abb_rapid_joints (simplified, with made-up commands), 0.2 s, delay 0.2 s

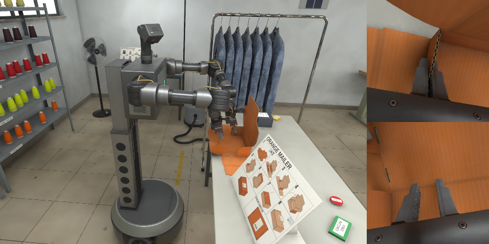R joints 91 7 -111 104 -56 -22 1, 505 7 61, 29 24 -93, 7 -97 -23, 25. L joints 92 12 -117 87 -59 -17 -12, 610 124 40, 35 2 -94, 5 -100 0, 3. Torso joints 733. Base. Camera 377 -1264 795, -8 89 -45, 99 10 2
T_ROB_R: MoveAbsJ [91.0,7.2,-111.2,103.8,-56.0,-21.8,0.8], v10, fine, tool0;
T_ROB_R: g_MoveTo 25.3;
T_ROB_L: MoveAbsJ [91.7,12.4,-117.2,87.4,-59.2,-17.0,-12.3], v10, fine, tool0;
T_ROB_L: g_MoveTo 2.6;
Set_torso [733.0];
Set_base [0.0,0.0,0.0];

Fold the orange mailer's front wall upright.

T_ROB_R: MoveAbsJ [84.9,10.4,-109.8,120.5,-47.8,-39.8,7.7], v400, fine, tool0;
T_ROB_R: g_MoveTo 0.0;
T_ROB_L: MoveAbsJ [91.4,12.3,-117.3,86.6,-59.0,-16.2,-13.0], v20, fine, tool0;
T_ROB_L: g_MoveTo 3.3;
Set_torso [731.2];
